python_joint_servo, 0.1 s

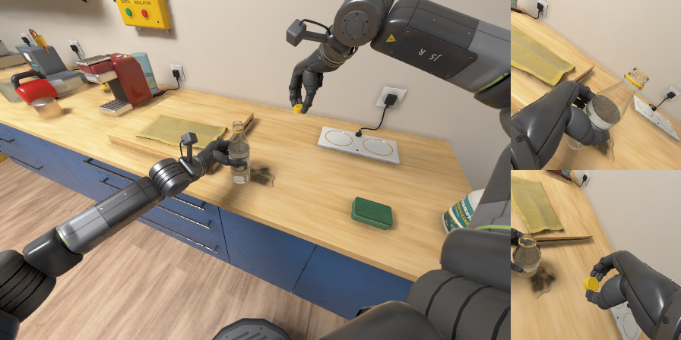R joints 134 63 -108 105 -93 78 -134, 484 -324 256, 0 0 -100, 100 -8 0, 25, tips 16 27 124, 23 68 125, 6 67 125, -10 42 57, -21 41 52. L joints 66 17 -74 90 -140 26 -77, 532 -165 98, -8 -93 -37, -100 9 0, 54, tips 14 -7 125, 21 -75 125, 4 -77 125, -13 -76 122, -28 -73 109. Torso joints 295. Head -22 42. Camera 88 -34 480, 66 -28 -70, -37 -93 1
right.servo_j([2.340, 1.102, -1.885, 1.829, -1.631, 1.368, -2.343])
right.gripper.move(0.025)
right.move_thumb(0.016, 0.027, 0.124)
right.move_index(0.023, 0.068, 0.125)
right.move_middle(0.006, 0.067, 0.125)
right.move_ring(-0.010, 0.042, 0.057)
right.move_little(-0.021, 0.041, 0.052)
left.servo_j([1.157, 0.305, -1.298, 1.563, -2.448, 0.454, -1.342])
left.gripper.move(0.054)
left.move_thumb(0.014, -0.007, 0.125)
left.move_index(0.021, -0.075, 0.125)
left.move_middle(0.004, -0.077, 0.125)
left.move_ring(-0.013, -0.076, 0.122)
left.move_little(-0.028, -0.073, 0.109)
torso.move(0.295)
head.move(-0.383, 0.733)

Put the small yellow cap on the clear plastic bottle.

right.servo_j([2.303, 1.008, -1.835, 1.753, -1.520, 1.298, -2.521])
right.gripper.move(0.010)
right.move_thumb(0.016, 0.034, 0.123)
right.move_index(0.023, 0.065, 0.124)
right.move_middle(0.007, 0.064, 0.124)
right.move_ring(-0.010, 0.043, 0.057)
right.move_little(-0.021, 0.042, 0.052)
left.gripper.move(0.039)
left.move_thumb(0.014, -0.039, 0.120)
left.move_index(0.020, -0.059, 0.122)
left.move_middle(0.004, -0.068, 0.123)
left.move_ring(-0.013, -0.070, 0.121)
left.move_little(-0.027, -0.073, 0.109)
